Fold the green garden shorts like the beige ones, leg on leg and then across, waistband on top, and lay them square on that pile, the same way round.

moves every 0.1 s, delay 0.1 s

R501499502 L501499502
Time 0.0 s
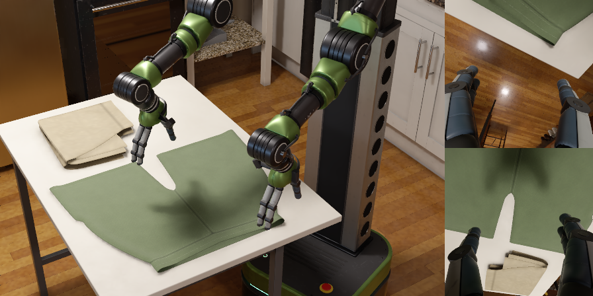C534 R450787676500600500436500423126t500425646i512574647m488574647e491700725 L536787606500600500564500577127t500575645i512426647m488426647e576700655

B503500495
B511502482
B522503465
R499500499 B532504449
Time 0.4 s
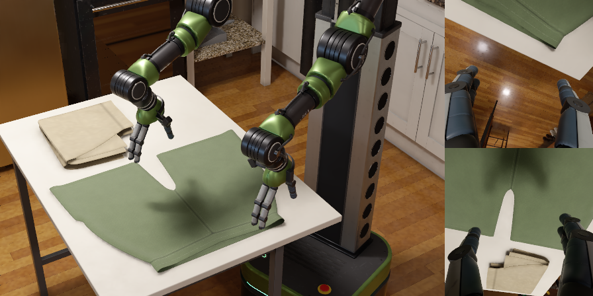C534 R447786679500600500434500425126t500425646i512574647m488574647e489700726 L530786606500600500566500575127t500575645i512426647m488426647e573700654

B539504438
L498501499 B542504432
B542504432
B539504437
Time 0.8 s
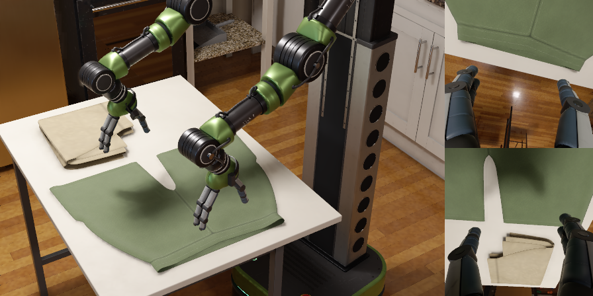C534 R428787689500600500423500436126t500425646i512574647m488574647e476699730 L498787604500600500577500564127t500575645i512426647m488426647e547699645

B533504447
B524503460
B513501478
hold
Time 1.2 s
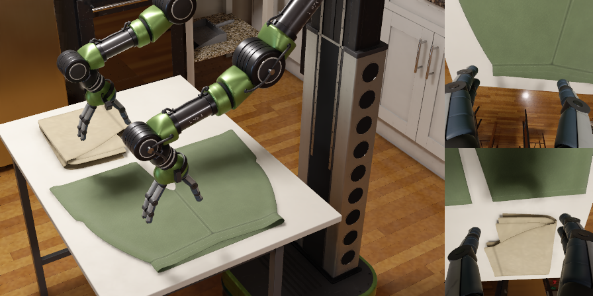C534 R410787705501600500413500450126t500425646i512574647m488574647e467701737 L465787609501600500587499550127t500575645i512426647m488426647e523701642

hold
hold
hold
hold
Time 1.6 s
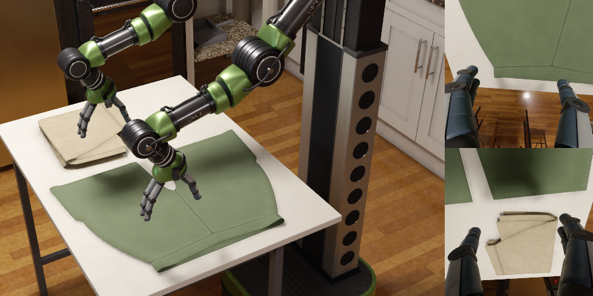C534 R410786706500600500413500450126t500425646i512574647m488574647e466701738 L466787610500600500587500550127t500575645i512426647m488426647e521701642

hold
hold
hold
hold
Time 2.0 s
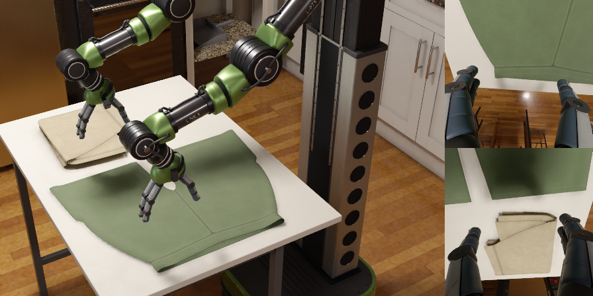C534 R409787705500600500413500450126t500425646i512574647m488574647e465700737 L465787610500600500587500550127t500575645i512426647m488426647e520700641

hold
R502498501500497500500t500508500i500492500m500492500 L502498501500503500500t500491500i500509500m500509500
R501499501500493500500t500512500i500488500m500488500 L501499501500507500500t500488500i500512500m500512500
R501499500500489500500t500511500i500489500m500489500 L501499501500511500500t500489500i500511500m500511500
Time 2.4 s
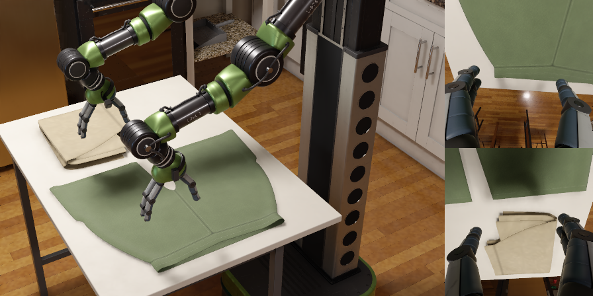C534 R410787705500600500414500450126t500427646i512572647m488572647e465700737 L465787610500600500587500549127t500573646i512428647m488428647e520700642

R501499501500487500500t500510499i500490499m500490499 L501499501500512500500t500489500i500511500m500511500
R502499501500486500500t500511500i500489500m500489500 L502499501500513500500t500489500i500511500m500511500
R502498501500486501500t500511500i500489500m500489500 L502498501500514500500t500489500i500511500m500511500
R502498501500485501500t500512500i500488500m500488500 L502499501500516500500t500489500i500511500m500511500
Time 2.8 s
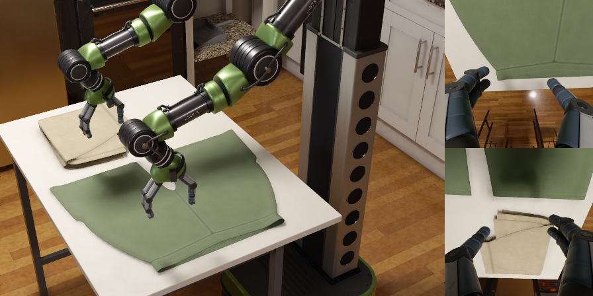C534 R410787705500600500422500437094t500444646i512555647m488555647e466700736 L465787610500600500593500536094t500556646i512446647m488446647e520700642

R501498501500484501500t500511500i500489500m500489500 L501499501499517500500t500489500i500511500m500511500
R501499500500483500500t500511500i500489500m500489500 L501499500499517500500t500489500i500511500m500511500
R501500500500482500500t500511500i500488500m500488500 L501499500500518500500t500489500i500511500m500511500
R501499500500481500500t500512500i500488500m500488500 L502499500500518500500t500489500i500512500m500512500
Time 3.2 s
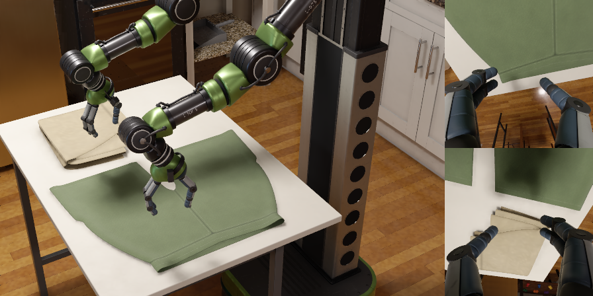C534 R410786705500600500435500424067t500457646i512541647m488541647e468702736 L465787610500600500598500518068t500543646i512458647m488458647e520701644

R501499500500480500500t500511500i500489500m500489500 L502500500500519500500t500488500i500512500m500512500
R501498500500480500500t500508499i500494499m500494499 L502500500500520500500t500492498i500506499m500506499
R501499499500479500500t500503500i500497500m500497500 L501499500500521501500t500497500i500503500m500503500
R501499499500479500500t500508498i500494499m500494499 L501499500500522500500t500492498i500506499m500506499
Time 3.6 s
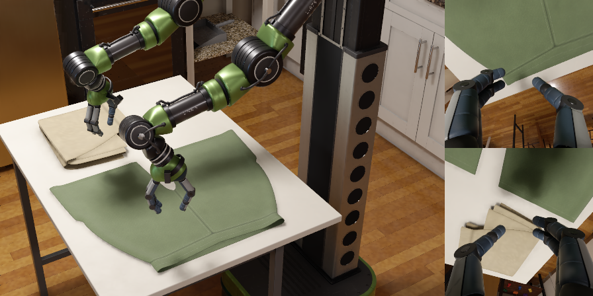C534 R410787705500600500451500413045t500469646i512531647m488531647e470703735 L465787609500600500600500500045t500531646i512469647m488469647e521703646

R501499499500478500500t500516495i500488497m500488497 L501500500500522500500t500484496i500513497m500513497
R500499499500478500500t500499500i500499500m500499500 L500500499499522500500t500497500i500503500m500503500
R499499498500477501500t500494502i500503501m500503501 L500500499499522500500t500506502i500497501m500497501
R499499498500477501500 L500501499500523500500
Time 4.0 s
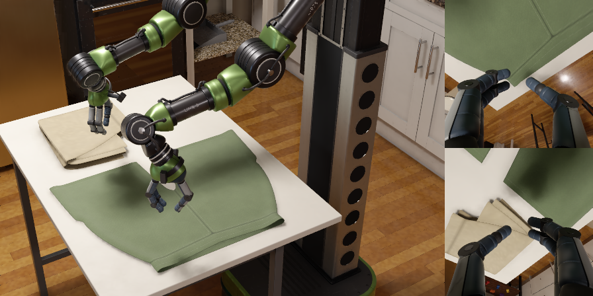C534 R409787704500600500473500404026t500479643i512523645m488523645e473705735 L465787609500600500597500475026t500520643i512478645m488478645e523705649

R500499498500476501500 L500500499500523500500
R499499497500476500500 L500501499500524500500t500502500i500498500m500498500
R498499497500476500500i500501500m500501500 L500501498500524501500
R498500496500476500500 L500501498500524500500
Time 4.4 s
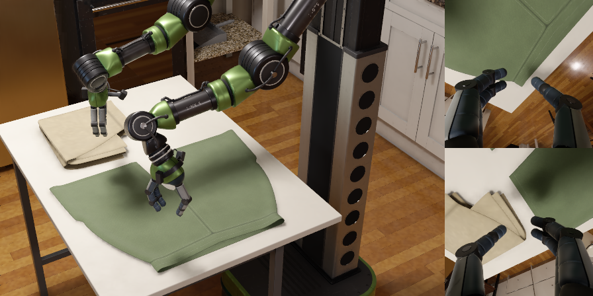C534 R409787703500600500503500400040t500471646i512528647m488528647e476708736 L464788608500600500585500448041t500530646i512472647m488472647e525708651

R498500496500476500500 L500501497499524500500
R498500495500475501500 L500501498499524500500
R497499495500475501500 L500502497499524501500
R497499495500475501500 L500502497500525501500
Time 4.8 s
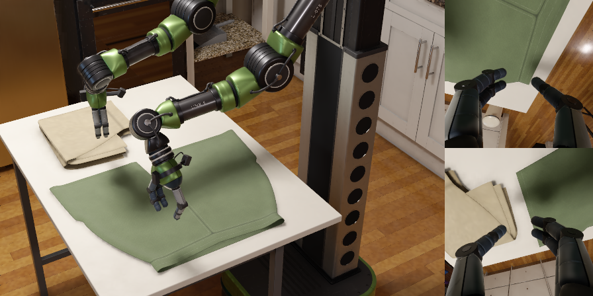C534 R407787702500600500531500405041t500471646i512528647m488528647e479709736 L464788607500600500568500427041t500530646i512472647m488472647e529711653

R496499494500476500500 L499502497500525500500
R496500494500476500500 L499502497500524500500
R496500493500476500500 L498502496500524500500
R496500492500476501500 L499502496500524500500
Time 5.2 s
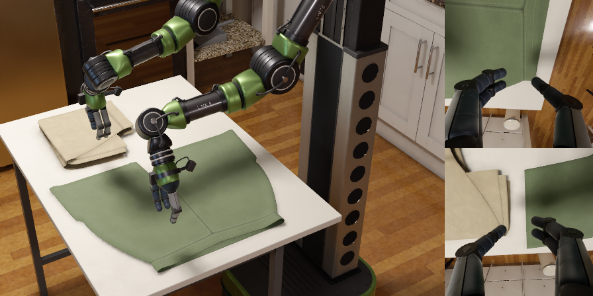C534 R406787700500600500555500417041t500471646i512528647m488528647e481711737 L463789606500600500545500411041t500530646i512472647m488471647e532713655

R495499492500476501500 L499502496499524500500
R495500492500476501500 L499502496499523501500
R495500492500477500500 L499503496500523501500
R495500491500477500500 L499503496500523501500
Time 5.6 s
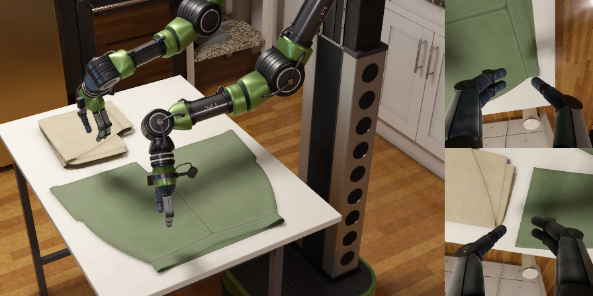C534 R404787697500600500576500435041t500471646i512528647m488528647e483713738 L463790605500600500520500402041t500530646i512472647m488471647e536716656

R494499490499477500500 L498503495500522500500
R493500490499478500500 L498503495500522500500
R493500490499479500500 L498503495500521500500
R493500491500479501500 L498503495500521501500
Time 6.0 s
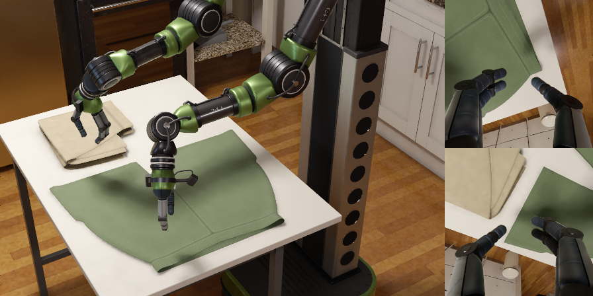C534 R402787693500600500590500456041t500471646i512528647m488528647e484713739 L462792603501600500495500400041t500530646i512471647m488471647e539717657

R494499490500480501500 L498503496500520501500
R494500490500480501500 L499503495499520501500
R494500490500481500500 L499503495499519500500
R494500490499482500500 L499503496500518500500
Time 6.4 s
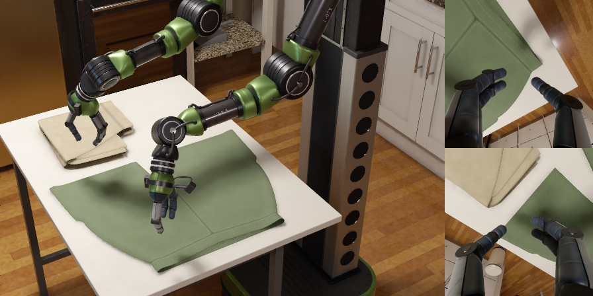C534 R399788690500600500598500478041t500471646i512528647m488528647e483713739 L461793601500600500472500404041t500530646i512471647m488471647e541718656

R494500491499482500500 L498503496500517500500
R494500491499483500500 L498503496500516500500
R494499491500484500500 L499503496500516501500
R494499492500486500500 L499502496500515501500
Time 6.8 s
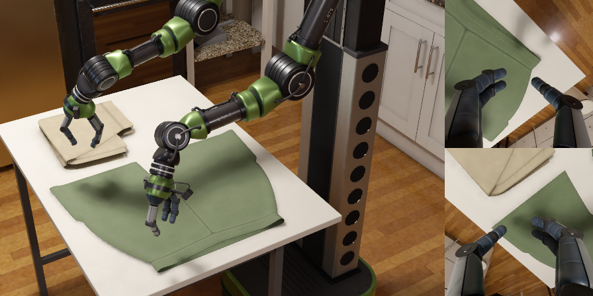C534 R397788687500600500600500498041t500471646i512528647m488528647e482712738 L460794600501600500454500411041t500530646i512471647m488471647e542718656

R495499492500487500500 L499502496500514501500
R495500492500487500500 L499502496500512500500
R496500493500488501500 L499501496500511500500
L499500498
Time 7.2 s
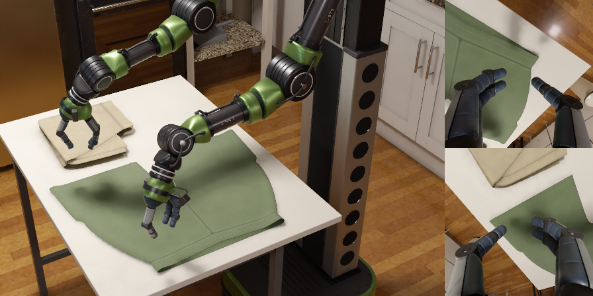C534 R395788684500600500599499513041t500471646i512528647m488528647e479710737 L459795598500600500441500420041t500530646i512471647m488471647e543718655

R499499498
R500499500499499500500
hold
hold
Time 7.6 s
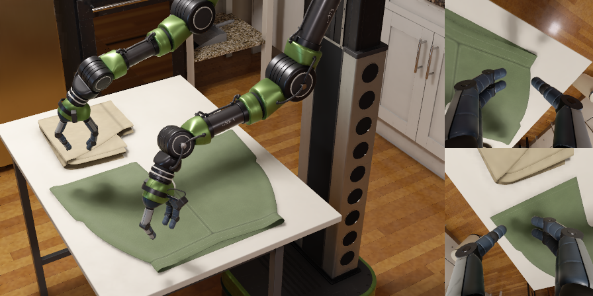C534 R394788682500600500598500518041t500470646i512528647m488528647e479709737 L459795598500600500437500422041t500530646i512471647m488471647e543718654

hold
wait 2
R503498502 L502499502
L502499502500501500500
hold
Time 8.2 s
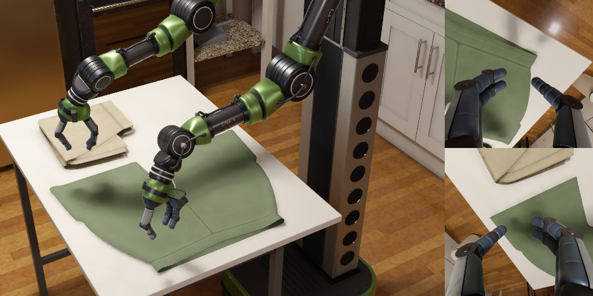C534 R394788683500600500598500518041t500470646i512528647m488528647e479709737 L459796598500600500437500422041t500530646i512471647m488471647e543718654

hold
hold
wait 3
Re499504499 L501498501e499505500
R501498501e499508499 Le500509500
